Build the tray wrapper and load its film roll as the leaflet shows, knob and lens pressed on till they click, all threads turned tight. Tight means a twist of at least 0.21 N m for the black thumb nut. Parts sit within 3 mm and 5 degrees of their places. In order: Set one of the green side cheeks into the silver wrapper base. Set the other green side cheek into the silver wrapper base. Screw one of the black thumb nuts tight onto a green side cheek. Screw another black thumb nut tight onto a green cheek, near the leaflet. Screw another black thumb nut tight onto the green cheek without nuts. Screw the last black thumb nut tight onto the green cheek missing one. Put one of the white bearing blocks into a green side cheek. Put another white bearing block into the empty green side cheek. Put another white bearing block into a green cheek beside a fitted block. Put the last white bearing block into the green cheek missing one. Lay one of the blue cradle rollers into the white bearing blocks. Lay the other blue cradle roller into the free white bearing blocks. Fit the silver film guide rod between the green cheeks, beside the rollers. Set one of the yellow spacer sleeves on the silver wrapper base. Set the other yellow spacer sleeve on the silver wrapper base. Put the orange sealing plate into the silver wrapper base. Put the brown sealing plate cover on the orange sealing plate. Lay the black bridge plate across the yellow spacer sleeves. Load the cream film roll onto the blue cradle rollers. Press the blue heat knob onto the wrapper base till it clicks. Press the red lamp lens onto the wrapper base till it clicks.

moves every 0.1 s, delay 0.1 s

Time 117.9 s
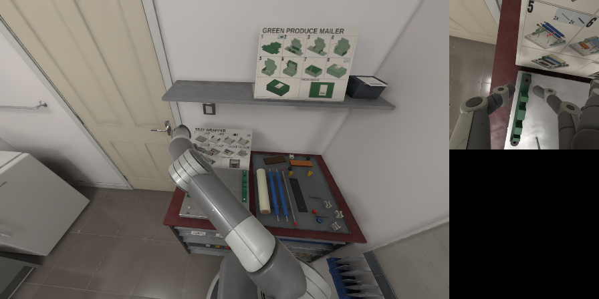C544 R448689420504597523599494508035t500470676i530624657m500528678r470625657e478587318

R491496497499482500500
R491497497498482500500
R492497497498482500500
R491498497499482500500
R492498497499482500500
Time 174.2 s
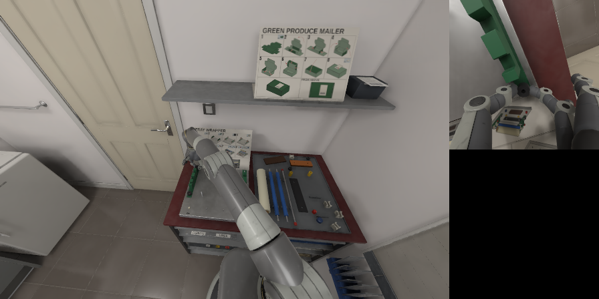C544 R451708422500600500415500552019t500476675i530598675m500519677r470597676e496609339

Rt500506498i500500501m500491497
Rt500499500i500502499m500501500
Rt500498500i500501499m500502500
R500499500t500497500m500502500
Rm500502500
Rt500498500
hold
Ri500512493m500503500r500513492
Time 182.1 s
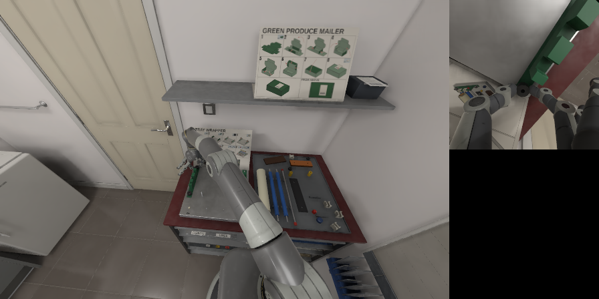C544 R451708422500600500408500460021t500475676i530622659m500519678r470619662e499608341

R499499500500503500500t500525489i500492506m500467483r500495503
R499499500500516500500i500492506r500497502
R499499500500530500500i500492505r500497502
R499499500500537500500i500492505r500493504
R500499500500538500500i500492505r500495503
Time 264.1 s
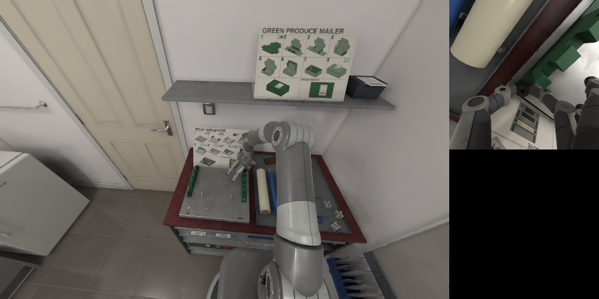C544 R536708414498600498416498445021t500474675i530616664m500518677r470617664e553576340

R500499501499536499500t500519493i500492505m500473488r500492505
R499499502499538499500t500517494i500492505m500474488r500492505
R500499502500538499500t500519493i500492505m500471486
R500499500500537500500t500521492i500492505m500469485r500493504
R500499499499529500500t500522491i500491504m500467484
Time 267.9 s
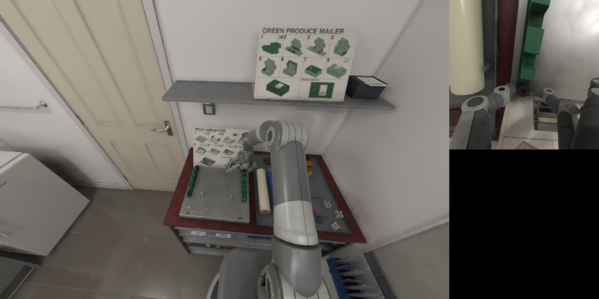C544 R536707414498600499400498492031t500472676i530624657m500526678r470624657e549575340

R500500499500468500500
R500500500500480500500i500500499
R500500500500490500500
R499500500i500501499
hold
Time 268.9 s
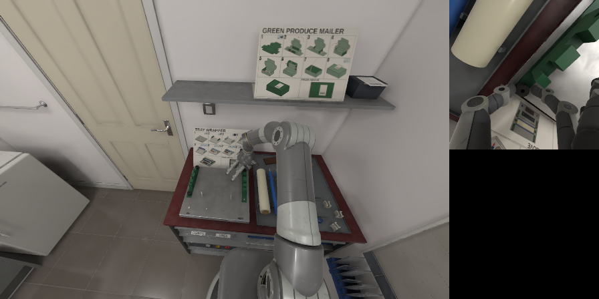C544 R536708414499600498416498445027t500471676i530625657m500522678r470624657e554576340

Rm500496500
Rt500503499i500499501m500498499
Rt500511497i500495504m500486495r500496504
Rt500518494i500493506m500477490r500493506
R500500500500507500500i500492506m500477490r500493506
R500500500500522500500t500518493i500492506m500476489r500492506
R499499500500534500500t500519493i500492506m500473488r500492506
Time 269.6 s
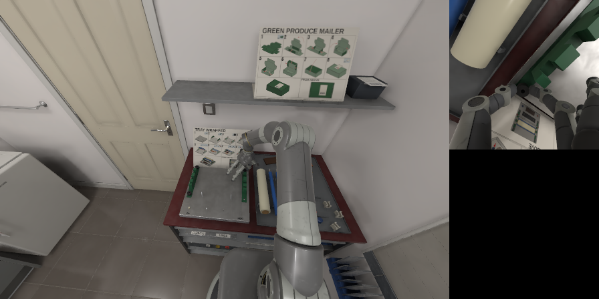C544 R536708414499600498414498449021t500474675i530618662m500519677r470619662e554576340

R500499501500538500500t500521492i500492505m500470486r500492506
R500499503500538499500t500522491i500492505m500467483r500492505
R500499503499538499500i500492505r500492505
R500499501499533500500i500492505m500467484r500492505
R500499499500522500500i500492505m500467484r500492504
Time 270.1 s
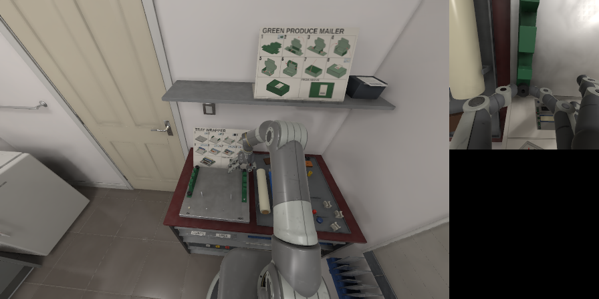C544 R536708414498600498401499516020t500475675i530606670m500518677r470607670e547575340

R500499499500512500500i500492504
R501500501500505499500
Ri500496502r500495502
hold
hold
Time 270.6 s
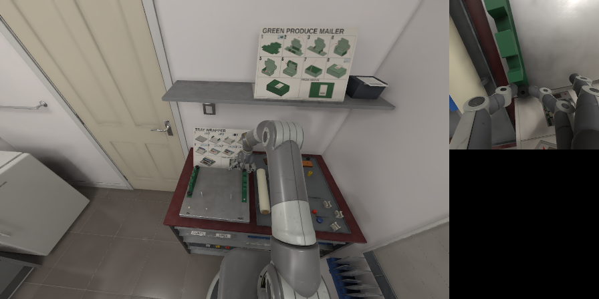C544 R535708414498600498407499537019t500475675i530596676m500518677r470598675e545575340

R500500500500500500500
hold
hold
hold
R500500500
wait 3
Rt500517494m500475489
Rt500506498m500491497
Rt500499500m500501500
Rt500498500m500502500
Rt500497500m500503500
hold
hold
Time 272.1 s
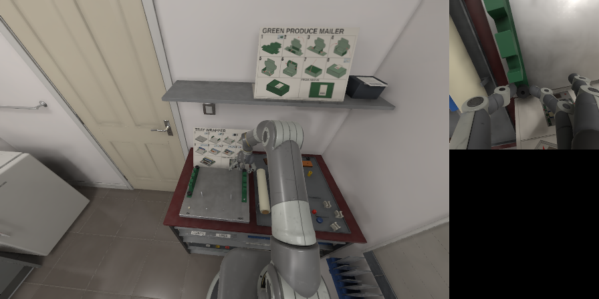C544 R535708414498600498407499537025t500472675i530595676m500521677r470595676e545574340

Ri500507497m500503500r500507497
Rt500501500i500517491m500504500r500518490
Rt500500501i500521487r500520488
Ri500517488m500503501r500518488
Ri500512490r500513490
Ri500508493r500509493
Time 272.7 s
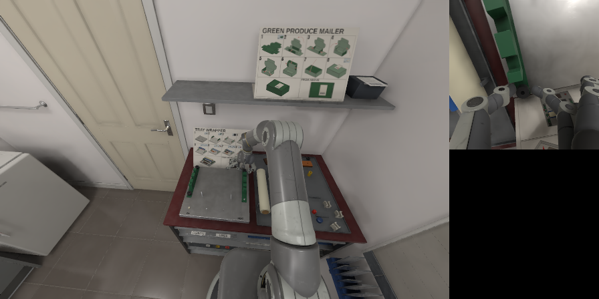C544 R535708414498600498407499537030t500472676i530615665m500525678r470615665e545574340

R500500500500497500500i500506495
R501500501501484500500r500503498
R502499502501470501500m500499500r500501499
R502499501501463501500t500501500
R501500500501462500500
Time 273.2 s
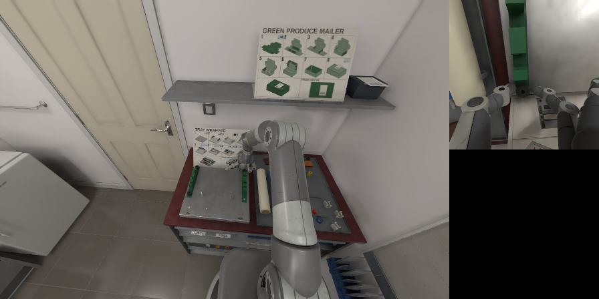C544 R536708414498600498401498513032t500471676i530625657m500526678r470624657e548575340

R500500499500462500500
R500500499500464501500
R501500500501475501500
R500500500501486500500
R499500500500494500500
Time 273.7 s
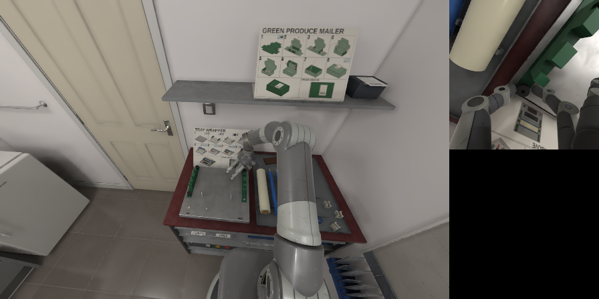C544 R536708414498600499414498449030t500472676i530625657m500525678r470624657e554576340

hold
hold
Rm500495500
hold
Rm500495500
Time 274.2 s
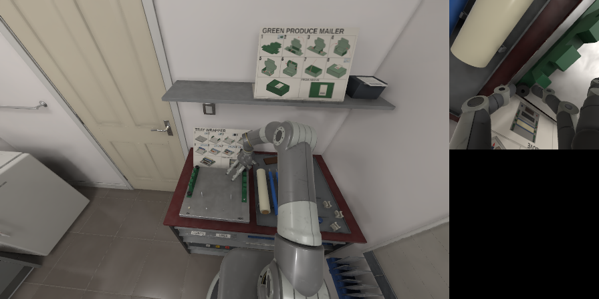C544 R536708414498600498417498445029t500472676i530625657m500525678r470624657e555576340

Rt500502499m500499499
Rt500508498i500498501m500491497r500498502
Rt500516495i500495504m500479491r500493506
Rt500524490i500493506m500468484r500493506
Rt500524490i500492506m500468484r500492506
R500499500500503500500t500524490i500492506m500467484r500492506
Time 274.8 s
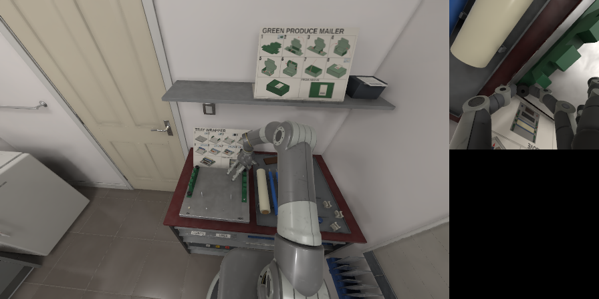C544 R536708414498600498417498445021t500474676i530620661m500518677r470619662e555576340

R499499500500516500500i500492506r500492506
R499499500500531499500i500492505r500492505
R499499501499537499500i500492505r500492505
R499499503500538499500t500523491i500492505r500492505
R500499504500539499500i500492505r500492505
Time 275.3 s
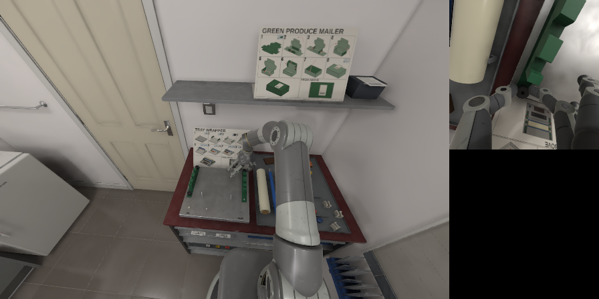C544 R536708414498600498402498480019t500475675i530607670m500518677r470607670e551575341

R500499503500537500500i500492504r500493504
R500499501500526500500
R501499501500515500500
R502499503500507499500i500496501
hold
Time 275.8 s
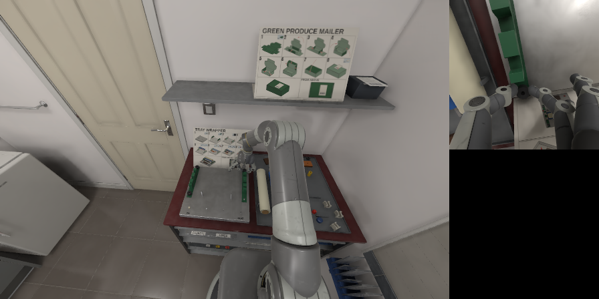C544 R535708414498600498406498535018t500476675i530597675m500517677r470599675e547575341

R502499503501501500500
hold
hold
R500500500500500500500
hold
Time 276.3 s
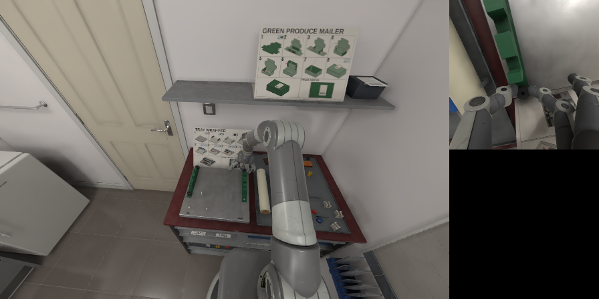C544 R535708413498600498407499537017t500476675i530594676m500517677r470598675e546574340

R501500501
hold
R500500500
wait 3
Rt500521492m500470485r500499500
Rt500510497m500485494
Rt500499500m500499500r500501500
Rt500498500m500501500r500501500
Rt500498500m500502500
Rt500497500m500503500
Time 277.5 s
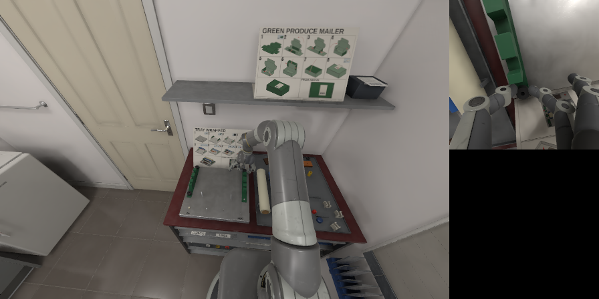C544 R535708413498600498407499537021t500474676i530594676m500519677r470599675e546574340

Rt500497500i500504498m500505500r500503498
hold
Rt500499500i500513494m500504500r500512493
Rt500501500i500515492m500503500r500516490
Rt500501500i500519488r500515490
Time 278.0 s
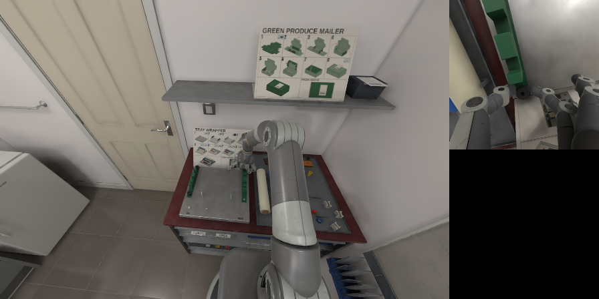C544 R535708413498600498407499537030t500471676i530603672m500524677r470606671e546574340

Ri500517488r500512491
Ri500513491m500501500r500509492
Ri500507494r500507494
Rt500499500
Rt500500501i500502498
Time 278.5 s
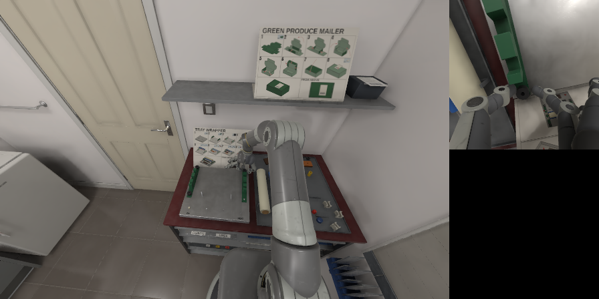C544 R535708413498600498407499537031t500472676i530623658m500526677r470624658e546574340

R501499501500489500500t500502500i500501500m500498500
R502499503501474500500t500506498i500497503m500492498r500497503
R503499503501465500500t500500499i500500501m500500501r500500499
R501499502501462500500t500499500r500501499
R500500500501462501500r500502498
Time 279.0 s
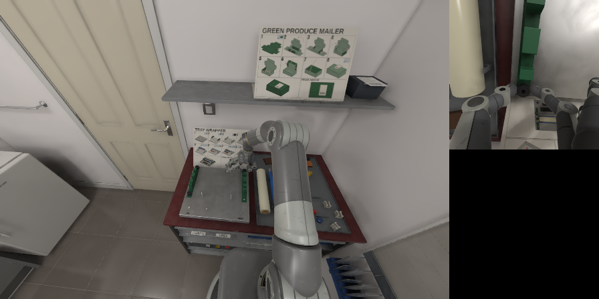C544 R536707414498600498400498497026t500473675i530624658m500523677r470623658e549575340

R500500499500463501500
R501500500500470500500i500501499
R500500500501482500500
R499500500501491500500
hold
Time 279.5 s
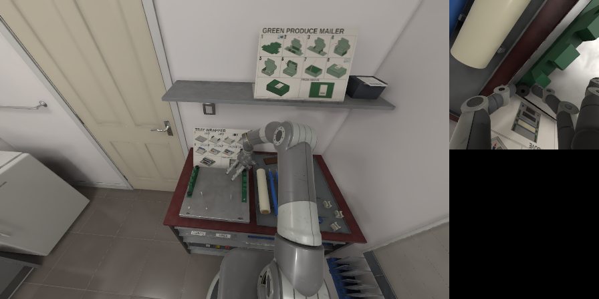C544 R536708414499600499416498446030t500472676i530623658m500525678r470625657e555576340

Ri500502498
Rm500494500
hold
Ri500502498m500494500
Rt500503499m500496498r500499501
Rt500512496i500499501m500484493r500495505
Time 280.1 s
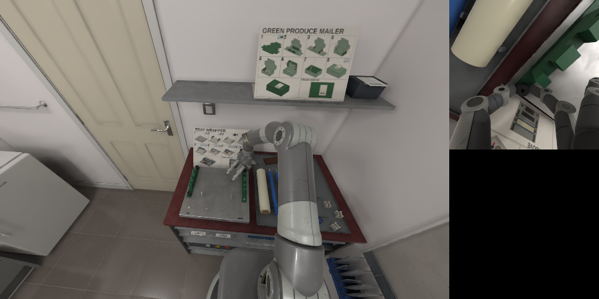C544 R536707414499600499417498445026t500471676i530623659m500520678r470625657e555576340

Rt500521492i500496504m500472486r500493506
R500499500500504500500t500523491i500492506m500468484r500493506
R500499500499518500500t500523491i500491507m500468484r500492506
R500499500499532500500i500492506r500492506
R500499500500537500500i500492505r500492506
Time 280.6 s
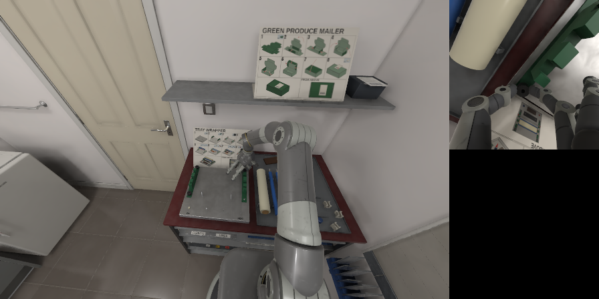C544 R536708414498600498411498455021t500474675i530615665m500519677r470617664e554576340

R500498502500538499500i500493505r500492505
R500499503499538499500i500494504r500492505
R500499503500536499500i500495503
R500499501500526500500i500499500r500494503
R500499500500514500500t500521492i500499500
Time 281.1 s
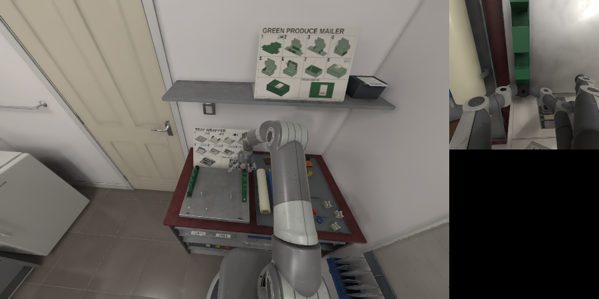C544 R536708414498600498403499524020t500475675i530605672m500519677r470605672e548575340

R501499502500506499500i500498501r500495502
Ri500495502m500468484r500495502
hold
R502499502501500500500i500496502r500496502
Ri500495502
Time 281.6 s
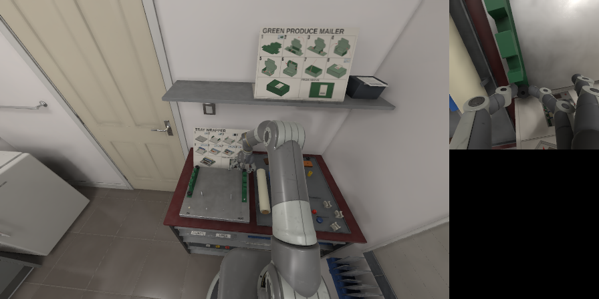C544 R535708414498600498407499537018t500476675i530600674m500518677r470597675e546575341

hold
R500500500500500500500
hold
hold
hold
R500500500
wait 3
Rt500519493m500472487
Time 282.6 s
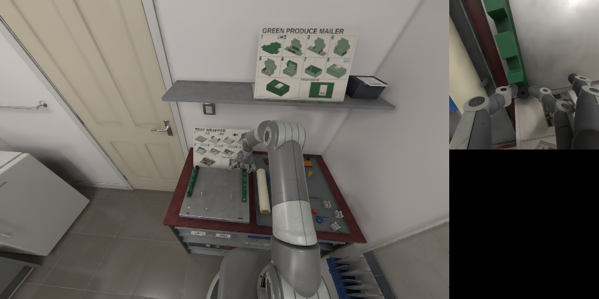C544 R535708413498600498407499537019t500475675i530595676m500518677r470594677e546574340

Rt500508497m500487495
Rt500499500m500500501
Rt500498500m500501500
Rt500497500m500502500
Rm500502499
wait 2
Rt500502500m500501500
Rt500501500i500514493m500504500r500514493
Rt500500501i500517491m500505501r500517491
Ri500517490r500517490
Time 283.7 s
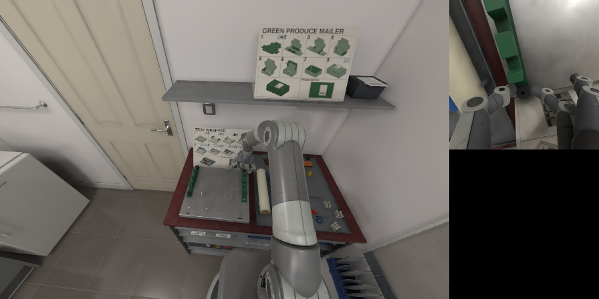C544 R535708413498600498407499537027t500473675i530602673m500523677r470602673e546574340

Ri500512492r500512492
Ri500515489r500515488
R501499501500488500500
R502499502501472500500
R503499502501464501500
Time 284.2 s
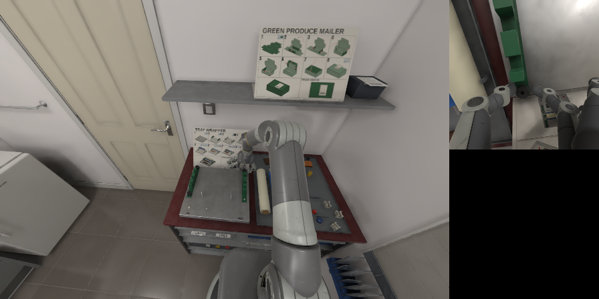C544 R535707414499600498403499524030t500472676i530623658m500525678r470623658e547575340

R501500501501463501500
R500500500501463500500
R500500499500463500500
R500500499500471501500
R500500500500483501500
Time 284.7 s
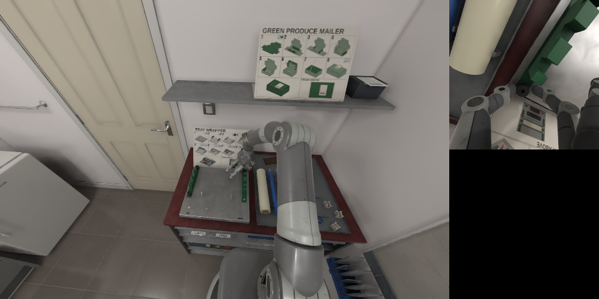C544 R536707414499600498411498455030t500472676i530625657m500526678r470625657e554576340

R499500500500492500500
hold
hold
Rm500496501
hold
Rm500495500
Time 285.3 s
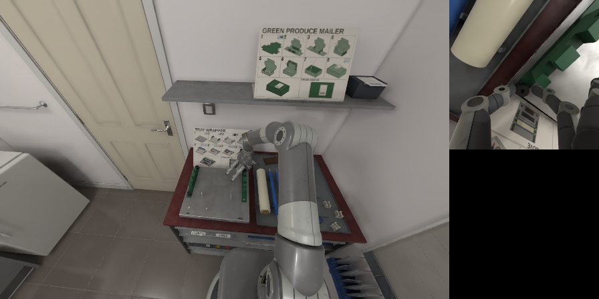C544 R536707414498600498417498445030t500472676i530625657m500525678r470625657e556576340

hold
Rt500508498i500497502m500490496r500497503
Rt500516495i500494505m500479491r500493506
Rt500524491i500493506m500468484r500493506
Rt500523490i500492506r500492506
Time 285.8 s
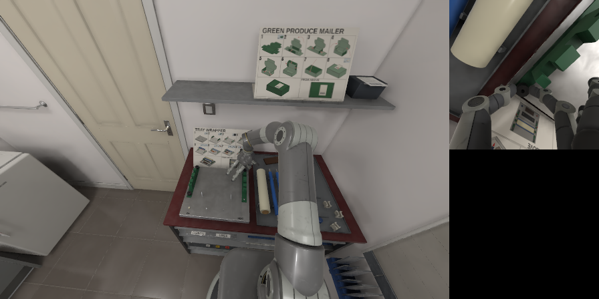C544 R536708414498600498416498445021t500474676i530621660m500518677r470621660e556576340

R500499500500505500500t500524490i500492506m500468484r500492506
R499499500500519500500i500492506r500492506
R499499500500532500500t500523491i500492505r500492505
R499499501500538499500i500492505r500492505
R499499503500539499500i500492505m500468484r500492505
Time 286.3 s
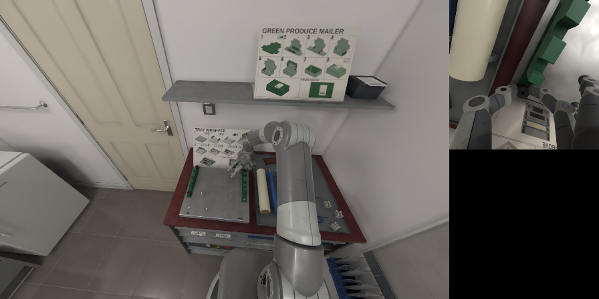C544 R536708413498600498403498476019t500476675i530608669m500518677r470609669e554576341

R500499504500538499500i500492505r500492505
R500499503499535500500i500493504r500493504
R500499501500525500500
R501499502501514499500
hold
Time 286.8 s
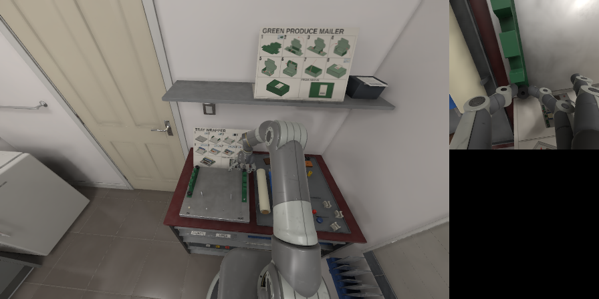C544 R535708414498600498406499534018t500476675i530599675m500517677r470599675e548575341

R502499504500501500500i500498500r500498501
hold
Ri500498501
R500500500500500500500
hold
hold
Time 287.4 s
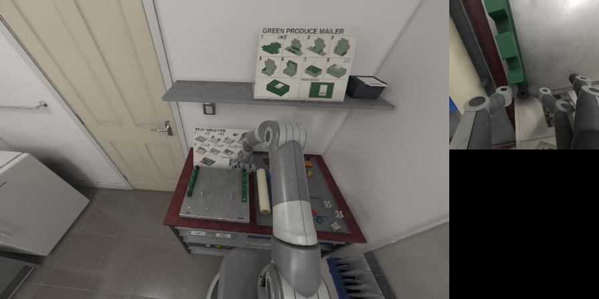C544 R535708413498600498407499536017t500476675i530596676m500516677r470597676e547575340

hold
R500500500
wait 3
Rt500518493i500499500m500474488
Rt500508498m500489496
Rt500499500i500501500m500501500
Rt500498500i500501500m500502500
Rt500497500m500502500
Rt500497500m500503500
hold
Ri500502499m500503500r500502499
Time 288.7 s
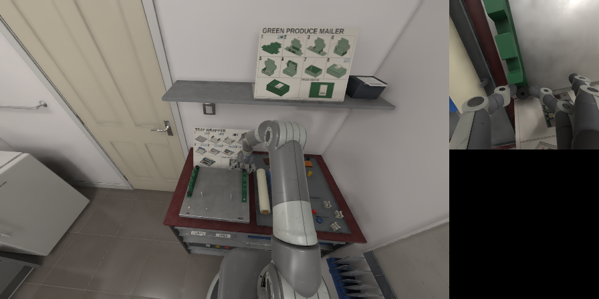C544 R535708413498600498407499536024t500473675i530596676m500520677r470597676e547574340

Rt500501500i500515492m500504500r500514492
Rt500501500i500517490m500504501r500517490
Rt500500501i500515491m500504501r500516490
Ri500510492r500512491
Rt500499500i500511492r500509493
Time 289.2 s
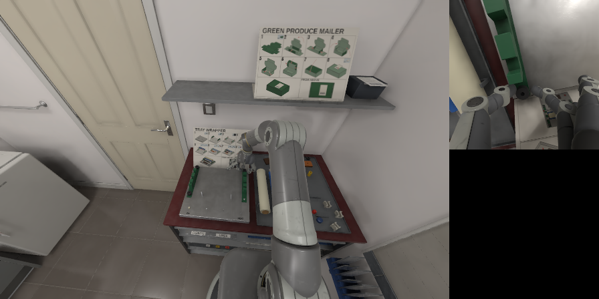C544 R535708413498600498407499537029t500472676i530612668m500525678r470613666e547574340

R500500500500499500500t500501500i500510492
R501499501501487500500r500505496
R503499503501472500500r500505496
R503499503501464501500i500501499
R501500501501462501500
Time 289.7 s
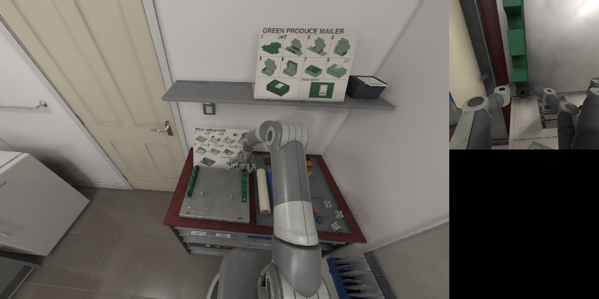C544 R536707414498600498401499516031t500472676i530624657m500526678r470623659e549575340

R500500500501462500500r500502498
R499500499501464500500
R500500500500473501500
R500500500500484501500t500500499r500503497
R500500500500492500500
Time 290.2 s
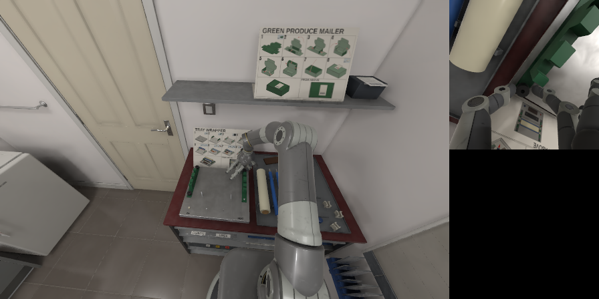C544 R536707414498600498413498451031t500472676i530625657m500526678r470622659e556576341

hold
hold
Rt500499500m500498500r500502498
Rm500495500
hold
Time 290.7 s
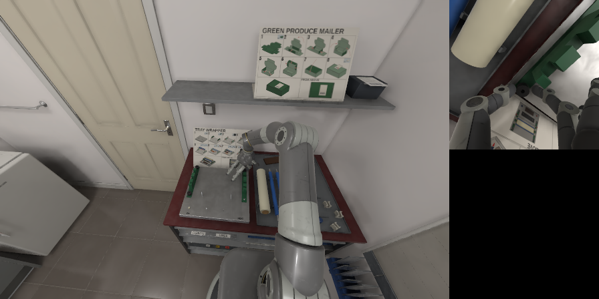C544 R536708414498600498417498445031t500471676i530625657m500525678r470622660e556577340

Rm500495500r500503497
Rm500495500
Rt500505499i500498501m500493498r500502498
Rt500514496i500495504m500482492r500499500
Rt500521493i500493506m500472486r500496503
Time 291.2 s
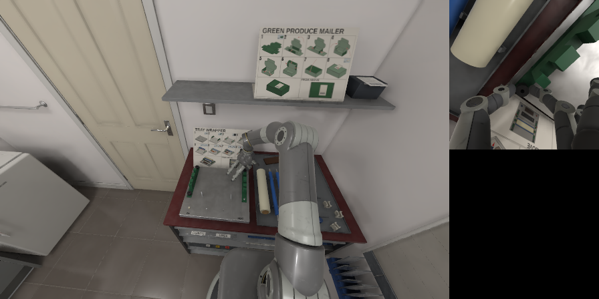C544 R536708414498600498417498445023t500472675i530623658m500519678r470620661e556577340

R500499500500501500500t500520493i500492506m500472486r500494505
R500499500500513500500t500522492i500492506m500469485r500495504
R499499501500529500500t500523491i500492506m500467483r500496503
R499499501500537499500i500492505
R499499503500538499500i500492505r500497502
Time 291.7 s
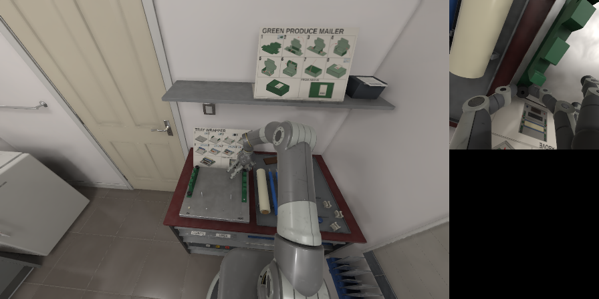C544 R536708414498600498404498471019t500475675i530612667m500517677r470611668e555576341

R500499504500538499500t500521492i500492505
R500498504500538499500i500492505m500468484
R501499502500529500500i500492504r500499500
R501499501500517500500
R502499503500509500500t500521491i500495502r500497501
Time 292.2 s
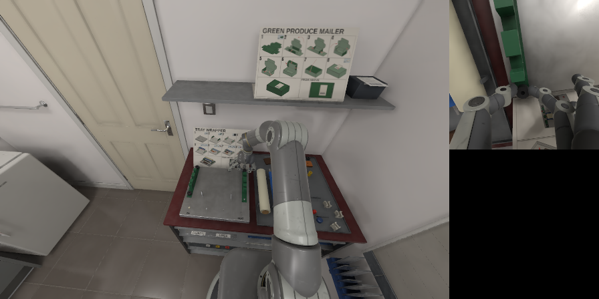C544 R535708414498600498405499532018t500475675i530599674m500517677r470607671e549575341

Ri500496502r500494503
Rr500493504
Rr500493504
R500500500500500500500
hold
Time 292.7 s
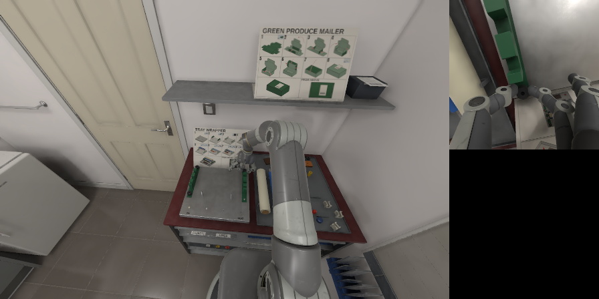C544 R535708413498600498407499537017t500476675i530594676m500517677r470599675e548575341

R501500501
hold
R500500500500500500500
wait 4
Rt500511496m500482493
Rt500501500m500498500
Rt500499500m500501500
Rt500498500m500502500
Rt500497500m500503500
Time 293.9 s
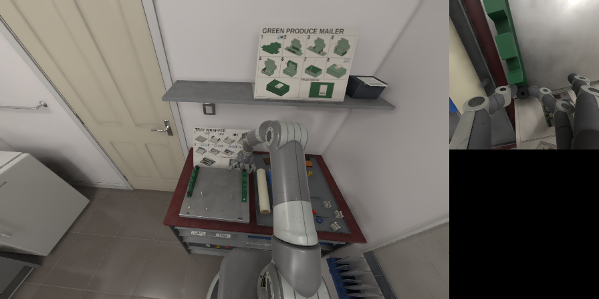C544 R535708413497600498407498537021t500474675i530594677m500519677r470598675e548575340

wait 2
Ri500511494m500504500r500510494
Ri500517491m500505500r500516490
Ri500517490r500516490
Ri500516489r500516489
Rt500500501i500514489m500502501r500512491
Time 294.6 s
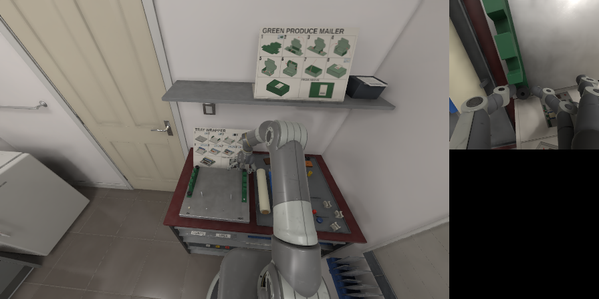C544 R535708413497600498407498537030t500472675i530609669m500525677r470611667e548575340

Ri500511492r500508493
hold
Ri500503498r500503497
R501500501501490500500t500499500m500501500r500503497
R502499502502469500500r500503497
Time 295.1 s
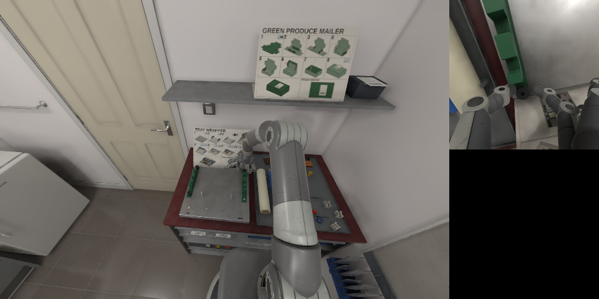C544 R535708413497600498407498537032t500472676i530624657m500527678r470620661e548575340

R503499502501454500500r500503497
R502499501501449500500r500503497
R501500501501457501500r500503497
R500499500500474501500
R500499500500488500500r500503497
